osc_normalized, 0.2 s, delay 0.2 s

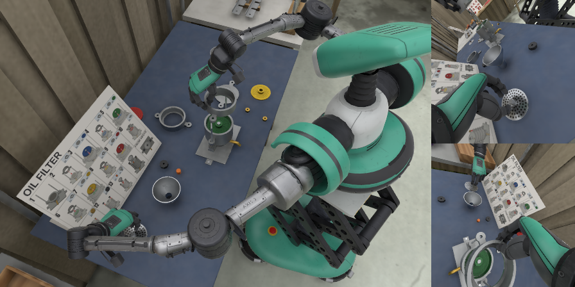R 429 226 1026, -6 -6 -100, 46 88 -8, 0, tips 16 38 124, 25 51 126, 7 52 125, -10 43 56, -22 42 50. L 348 640 833, 0 -1 -100, -23 97 -1, 24, tips 15 -27 124, 24 -66 125, 6 -66 125, -10 -40 66, -21 -39 59. Base. Camera -40 643 1810, 37 -37 -85, -71 -71 -1

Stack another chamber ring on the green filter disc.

[0.011, 0.007, -0.037, -0.020, -0.009, -0.021, 1.00, 0.000, 0.000, 0.000, 0.000, 0.000, 0.000, 0.000, 0.000, 0.000, 0.000, 0.000, 0.000, 0.000, 0.000, 0.000, 0.000, 0.000, 0.000, 0.000, 0.000, 0.000, 0.50, 0.000, 0.000, 0.000, 0.000, 0.000, 0.000, 0.000, 0.000, 0.000, 0.000, 0.000, 0.000, 0.000, 0.000, 0.000, 0.000, 0.000, 0.000]
